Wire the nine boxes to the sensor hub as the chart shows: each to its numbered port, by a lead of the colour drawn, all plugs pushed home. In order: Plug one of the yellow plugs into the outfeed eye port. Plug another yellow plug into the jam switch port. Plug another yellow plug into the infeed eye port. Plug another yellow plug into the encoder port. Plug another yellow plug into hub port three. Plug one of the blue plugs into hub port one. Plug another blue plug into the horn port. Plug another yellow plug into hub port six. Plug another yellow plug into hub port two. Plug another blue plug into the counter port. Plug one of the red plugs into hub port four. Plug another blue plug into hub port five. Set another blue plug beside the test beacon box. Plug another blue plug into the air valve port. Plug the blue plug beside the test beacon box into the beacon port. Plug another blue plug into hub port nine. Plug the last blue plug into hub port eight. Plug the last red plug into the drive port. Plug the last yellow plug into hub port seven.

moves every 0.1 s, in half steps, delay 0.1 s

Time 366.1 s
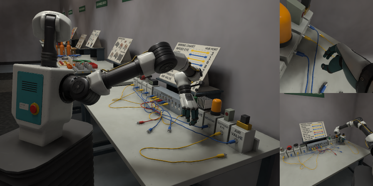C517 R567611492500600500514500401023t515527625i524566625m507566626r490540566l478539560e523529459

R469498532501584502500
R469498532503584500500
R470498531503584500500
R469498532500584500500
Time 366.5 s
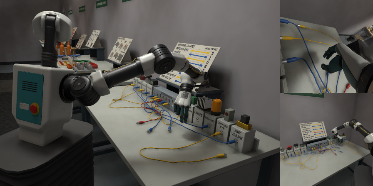C517 R562612498500600500464500407023t515527625i524566625m507566626r490540566l478539560e523533469

R469498532500584500500
R467498530501584502500
R467498530503584500500
R469498529503584500500
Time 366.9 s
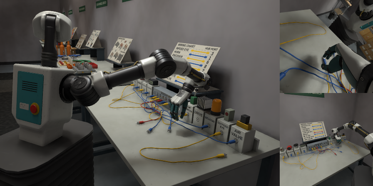C517 R555612506500600499414500449023t515527625i524566625m507566626r490540566l478539560e525537470

R467498530502584499500
R469496529502582499500
R474496523503562500500
R481496515503540500500
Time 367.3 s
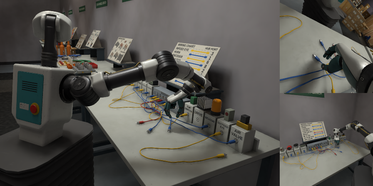C517 R549613512501600499400501504023t515527625i524566625m507566626r490540566l478539560e526538460

R490498507501520502500
hold
hold
hold
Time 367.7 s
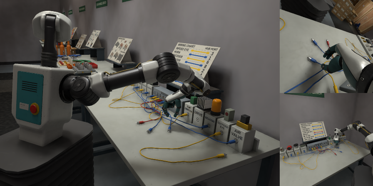C517 R547613515500600500403500524023t515527625i524566625m507566626r490540566l478539560e527539455

R490520485502498499500
R486546473
R483566465
R485570469
